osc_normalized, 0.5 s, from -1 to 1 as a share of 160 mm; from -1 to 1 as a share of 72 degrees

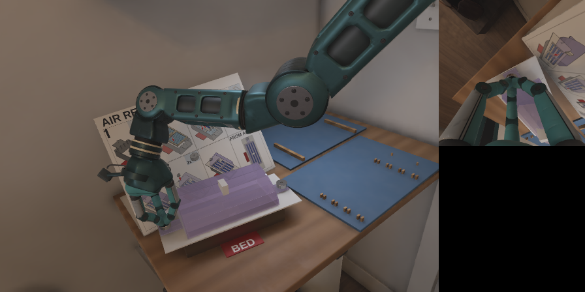R 366 400 86, 0 -5 -100, 49 -87 4, 0, tips 0 -6 152, 5 3 152, -5 3 152. Base. Camera -157 422 525, 83 -27 -49, -37 -92 -12

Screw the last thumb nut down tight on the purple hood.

[0.001, -0.002, 0.039, -0.007, -0.032, -0.598, 0.67, 0.000, -0.095, 0.072, 0.114, 0.067, 0.122, -0.110, 0.063, 0.119, 0.000, 0.000, 0.000]
